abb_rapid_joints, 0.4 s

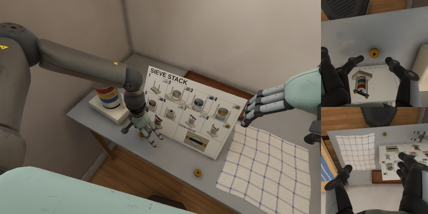R joints 153 45 -116 136 -74 44 101, 354 -197 394, 1 0 -100, 24 97 0, 112, tips 0 -65 145, 23 64 147, 0 64 147, -23 64 147. L joints 95 38 -121 113 -63 -7 47, 443 189 48, 0 0 -100, 44 90 0, 52, tips 0 36 144, 23 -102 129, 0 -33 146, -23 -103 129. Torso joints 748. Base. Camera 127 17 687, 59 14 -80, 24 -97 0
T_ROB_R: MoveAbsJ [153.4,44.6,-116.0,135.6,-73.8,44.4,101.3], vmax, fine, tool0;
T_ROB_R: g_MoveTo 111.9;
T_ROB_R: Set_thumb [0.0,-65.2,144.8];
T_ROB_R: Set_index [23.0,63.6,147.2];
T_ROB_R: Set_middle [0.0,64.4,146.6];
T_ROB_R: Set_ring [-23.0,64.0,146.6];
T_ROB_L: MoveAbsJ [94.6,37.6,-120.7,113.1,-62.7,-7.0,46.9], vmax, fine, tool0;
T_ROB_L: g_MoveTo 51.6;
T_ROB_L: Set_thumb [0.0,35.8,144.4];
T_ROB_L: Set_index [23.0,-102.1,129.4];
T_ROB_L: Set_middle [0.0,-33.5,146.2];
T_ROB_L: Set_ring [-23.0,-103.1,128.7];
Set_torso [748.0];
Set_base [0.0,0.0,0.0];

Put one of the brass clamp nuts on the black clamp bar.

T_ROB_R: MoveAbsJ [153.4,44.6,-116.0,135.5,-73.8,44.4,101.2], vmax, fine, tool0;
T_ROB_R: g_MoveTo 112.3;
T_ROB_R: Set_thumb [0.0,-65.6,144.7];
T_ROB_R: Set_index [23.0,64.0,147.1];
T_ROB_R: Set_middle [0.0,64.3,146.6];
T_ROB_R: Set_ring [-23.0,64.1,146.5];
T_ROB_L: MoveAbsJ [90.8,37.5,-119.8,110.9,-61.7,-9.4,56.7], vmax, fine, tool0;
T_ROB_L: g_MoveTo 35.1;
T_ROB_L: Set_thumb [0.0,26.4,144.4];
T_ROB_L: Set_index [23.0,-102.5,129.4];
T_ROB_L: Set_middle [0.0,-24.2,146.2];
T_ROB_L: Set_ring [-23.0,-103.2,129.1];
Set_base [0.2,0.1,0.0];
